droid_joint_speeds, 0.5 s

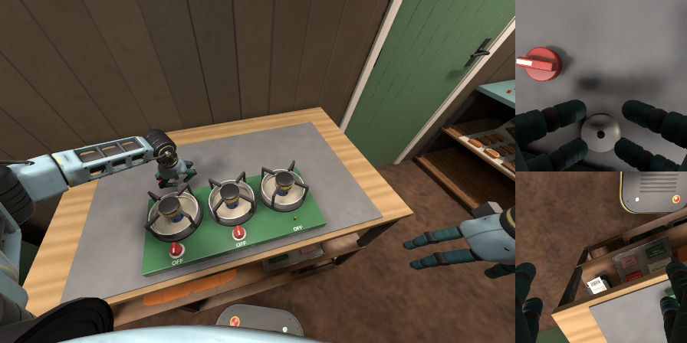R joints 94 107 -84 144 -83 97 127, 274 -348 220, -1 0 -100, 0 100 0, 112, tips 19 -66 131, 19 66 131, -19 66 131, -19 -66 131. L joints 73 58 -94 89 -111 67 -16, 524 351 34, 17 12 -98, 60 -80 0, 26, tips 19 23 112, 19 -19 112, -19 -19 112, -19 19 112. Torso joints 734. Base. Camera 129 9 609, 63 7 -77, 11 -99 0

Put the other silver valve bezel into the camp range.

[0.00, 0.00, 0.00, 0.00, 0.00, 0.00, 0.00, 0.00, 0.000, 0.000, 0.000, 0.000, 0.000, 0.000, 0.000, 0.000, 0.000, 0.000, 0.000, 0.000, -0.06, -0.04, -0.02, -0.07, -0.03, -0.08, 0.01, 0.64, 0.000, 0.018, 0.008, 0.000, -0.027, 0.012, 0.000, -0.029, 0.012, 0.000, 0.028, 0.011, 0.000, 0.000, 0.000, 0.000]
